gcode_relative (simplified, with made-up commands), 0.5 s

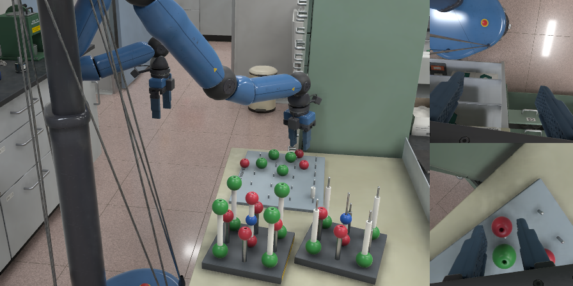R 620 -18 62, 14 9 -99, 55 -83 0, 41. L 196 216 148, 0 0 -100, 54 84 0, 94. Base. Camera -114 -1432 761, 27 87 -41, 96 -29 0

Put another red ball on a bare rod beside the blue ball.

T1 G91 G1 X-1.2 Y-0.6 Z-31.0
